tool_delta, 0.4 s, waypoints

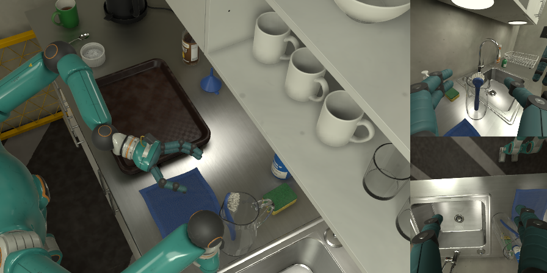R 27 1135 410, 0 100 0, -47 0 88, 126, tips 0 -75 146, 12 74 147, -12 74 147. L -9 1106 664, 93 14 -33, -33 1 -94, 93, tips 0 55 145, 12 -54 146, -12 -55 147. Camera 1422, 2 82 57, 100 -3 0

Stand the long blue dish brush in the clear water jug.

done
